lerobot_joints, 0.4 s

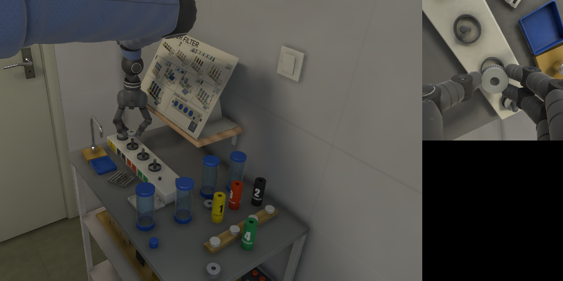R joints 84 12 -112 64 -66 6 28, 899 -28 125, -2 2 -100, -45 89 3, 27, tips 0 -25 176, 15 26 178, -15 24 177. Torso joints 919. Base. Camera -123 -708 814, 81 28 -51, 37 -92 8
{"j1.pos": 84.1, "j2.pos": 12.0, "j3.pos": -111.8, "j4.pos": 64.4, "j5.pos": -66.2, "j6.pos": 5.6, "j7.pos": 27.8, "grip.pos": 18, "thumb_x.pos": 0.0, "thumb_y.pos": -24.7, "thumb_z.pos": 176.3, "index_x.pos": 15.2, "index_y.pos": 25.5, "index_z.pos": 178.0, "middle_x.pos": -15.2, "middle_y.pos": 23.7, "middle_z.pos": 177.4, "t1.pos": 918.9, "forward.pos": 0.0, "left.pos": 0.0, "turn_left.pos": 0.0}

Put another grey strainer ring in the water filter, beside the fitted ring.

{"j1.pos": 83.9, "j2.pos": 11.5, "j3.pos": -111.9, "j4.pos": 63.4, "j5.pos": -65.7, "j6.pos": 5.4, "j7.pos": 27.4, "grip.pos": 8, "thumb_x.pos": 0.0, "thumb_y.pos": -12.2, "thumb_z.pos": 171.9, "index_x.pos": 15.2, "index_y.pos": 15.5, "index_z.pos": 175.1, "middle_x.pos": -15.2, "middle_y.pos": 14.9, "middle_z.pos": 174.6, "t1.pos": 918.9, "forward.pos": 0.0, "left.pos": 0.3, "turn_left.pos": 0.0}
